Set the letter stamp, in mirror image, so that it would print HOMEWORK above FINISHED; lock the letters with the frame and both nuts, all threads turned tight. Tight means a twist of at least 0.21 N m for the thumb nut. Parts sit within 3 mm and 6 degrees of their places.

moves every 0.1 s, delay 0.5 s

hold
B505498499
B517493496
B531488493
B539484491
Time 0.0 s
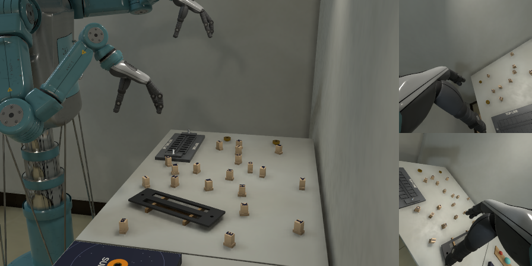C519 R458580538500600500600500506096t515488623i521606624m504606625e391578501 L495538626500600500400500494096t515512623i521394624m504394625e441513688

B540484491
B532488493
B517494496
hold
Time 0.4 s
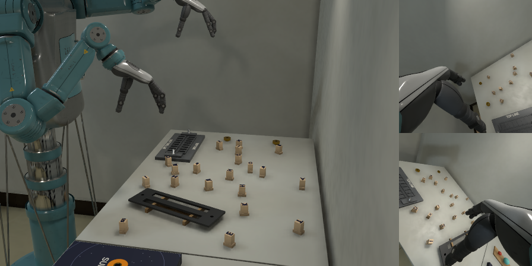C519 R462579536500600500600500505096t515488623i521606624m504606625e394578500 L499538624501600500400501495096t515512623i521394624m504394625e444513687

hold
hold
hold
hold
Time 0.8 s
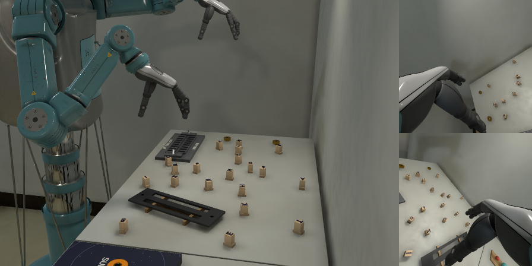C519 R477580527499600500600501503096t515488623i521606624m504606625e408578493 L517539614500600500400500497096t515512623i521394624m504394625e463513679

hold
hold
Rm500498500
Ri498500500m500481499
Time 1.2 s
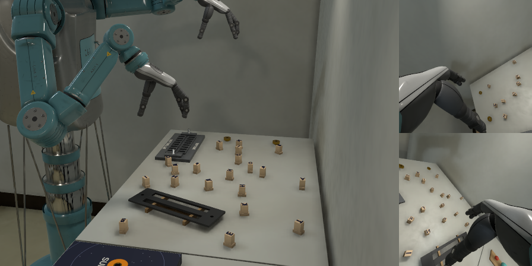C519 R476580528500600500600500503096t515488623i521606624m504606625e408578493 L516538614500600500400500498096t515512623i521394624m504394625e464513679

Ri496500500m500456485
Ri495500500m501444462
Ri496500500m502457456
Rm502480467
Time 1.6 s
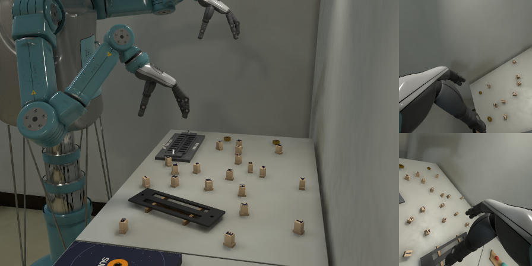C519 R476580528500600500600500503096t515488623i521606624m504606625e408578493 L516538614500600500400500498096t515512623i521394624m504394625e464513679

hold
Rm501498493
Rm500500495
Lm500502500
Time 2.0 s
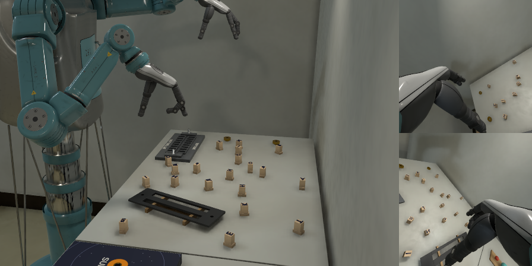C519 R477580528500600500600500503077t515488623i517605624m505554601e408578493 L516538614500600500400500498096t515512623i521394624m504394625e465513679

Li498500500m500519499
Li496500500m500544485
Li495500500m501556462
Lm502543456
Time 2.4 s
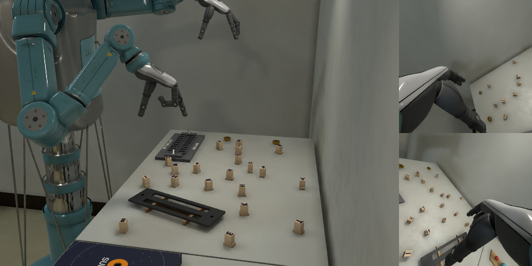C519 R477580528500600500600500503072t515488623i516605624m506543577e408578493 L516538614500600500400500498096t515512623i521394624m504394625e465513679

Li498500500m502520467
Lm501505486
Lm500502493
Ri500497501 Li499501500m500500495
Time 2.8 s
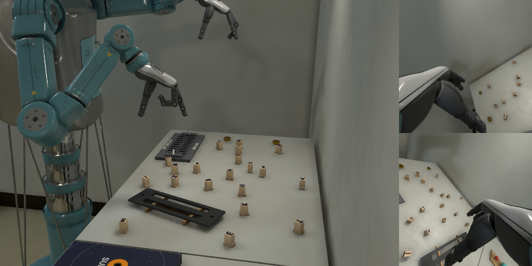C519 R477580528500600500600500503072t515488623i516605624m506544574e408578493 L516538614500600500400500498087t515512623i518395624m504426619e465513679

R505500503t500506501i500489501 L504507501500504500500t500494501i499506501
R512500507500501500500t500511501i500484501 L510517503500509500500t500489501i500511501
R526500515500502500500t500512501i500486500 L520530506500518500500t500488501i500514501
R540500524500502500500t500513500i500488500 L531542509500529500500t500487500i500513500
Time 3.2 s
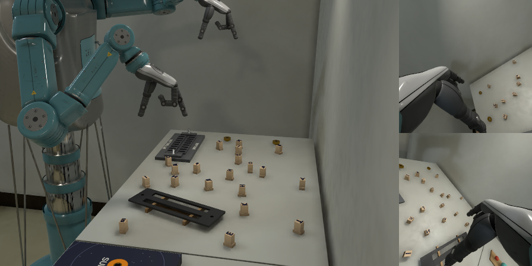C519 R477580528500600500600500503072t515488623i516605624m506544574e408578493 L516538614500600500400500498071t515512623i516395624m506456579e465513679

R549500530500503500500t500513500i500487500 L536548511500534500500t500487500i500513500
R553500532500503500500t500513500i500487500 L536550511499533500500t500487500i500512500
R554503533500503499500t500513500i500488500 L527550508499526499500t500486500i500513500
R554507533500503499500t500511500i500495500 L515550504499515499500t500488500i500512500
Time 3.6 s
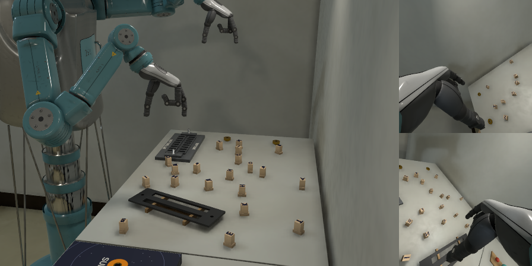C519 R480580530500600500600500502057t515495624i516592625m506544574e411578494 L519543615500600500400500507059t515505624i515404625m506456574e464515680

R555516533501503499500t500510500i500496500 L506550502500507499500t500490500i500505500e497521497
R555528533501503499500t500501500i500497500 L502549501t500497500
R553536533500503499500t501510498i501485497m500500498 L501549500t500495499i501509499m500500499
R551538532500503498500t500502500i499499500m500500501e523485530 L500550500t499500500i500503500m500500501
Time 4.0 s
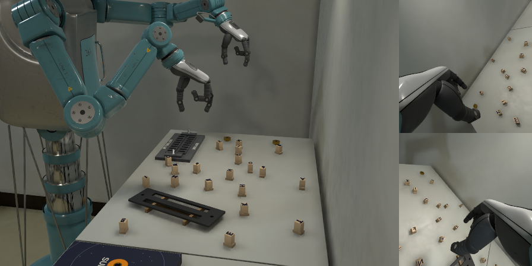C519 R501580543499600500600501497035t515510624i516577625m506544574e431576505 L533563620499600500414499551036t515489624i515419625m506456574e463526683

R542534525t500507499i500495499m500500499e520483523 L500543500t500496499i500504499m501500500
R529527516501502499500t500515497i501490497m500500498e513488519 L500533500t501487497i501511497m500500498
R515517509501501499500t500499501i500504501m500500501 L499520499t501498500i500501500m500500499
R506508504 Lt500495499i500505499m500500498
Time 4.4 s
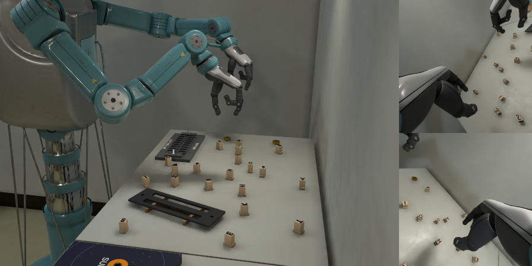C519 R524589557498600500600502493023t515519624i516571625m506544574e445572520 L536585620500600500420500559022t515479624i515427625m506456574e461536681

Rm500500502 L500501500t499507502i499492502m500500502
hold
hold
R500503500e499505502 L500502500e500506499
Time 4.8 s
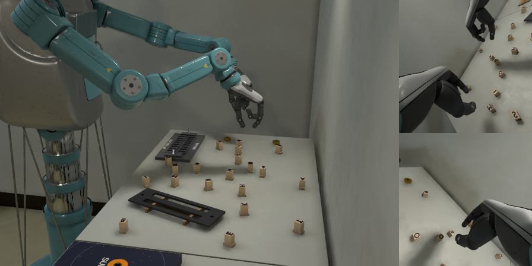C519 R540601567499600500599501490006t516531623i516560623m506543572e453566532 L536601620500600500419500559010t516472623i516437624m507457573e460544678

R500510500e498514506 L500510500e498519498
R500519500e498524508 L500519500500500501500e498532497
R500526500e498529507 L501526500e498539497
R500528500e498530507 L501528500e498539497
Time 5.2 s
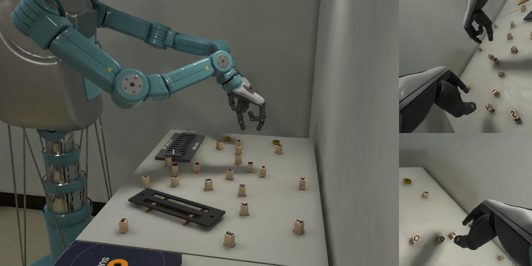C519 R541602567500600500599500490019t515523625i516571626m506543574e454565533 L536602620500600500419500559017t515476624i515431625m507457574e459545678

R500523500e499528506 L500523500e499534499
R500520500e500526504 L500520500e500530501
R500519500e501526504 L500519500e500529501
R500519500e500526505 L500519500e500531500
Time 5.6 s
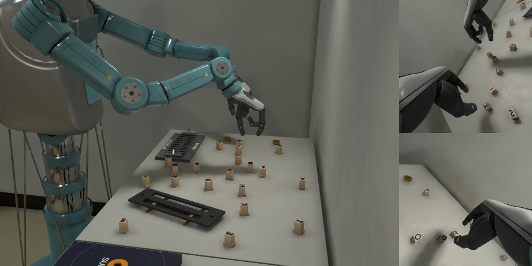C519 R541610567500600500599500490019t515523625i516571626m506543574e453574536 L536610620499600500419499559019t515477624i515430625m506457575e459557676

R500517500e501526506 L500517499e500531500
R500511500e502525506 L500511500e501528501
R500503500e501514506 L500503500500500499500e499518500
hold
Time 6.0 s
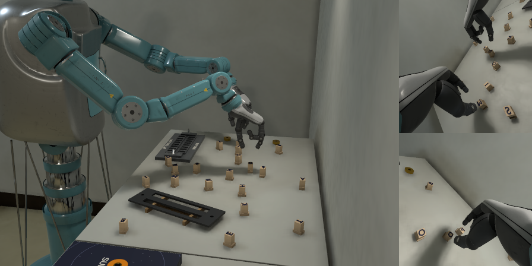C519 R541618567500600500600500490019t515523625i516571626m506543574e452583537 L536618620499600500419499559019t515477624i515430625m506457575e458568676

hold
hold
hold
R502518500t500506500i500496500e500500493 L500503500
